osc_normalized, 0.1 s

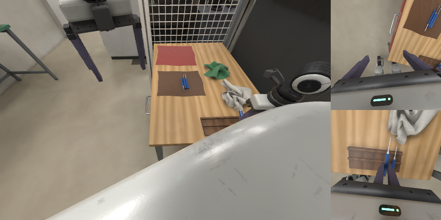R 207 -461 931, 12 -6 -99, -44 -90 0, 13. L 474 -41 1147, 0 0 -100, 0 -100 0, 128. Base. Head -26 54. Camera 135 -32 1360, 52 -25 -81, -44 -90 0

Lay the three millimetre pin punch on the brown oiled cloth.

[0.029, 0.002, 0.030, 0.000, 0.000, 0.000, 0.88, 0.000, 0.000, 0.000, 0.000, 0.000, 0.000, -1.00, 0.000, 0.000, 0.000, 0.000, 0.000]
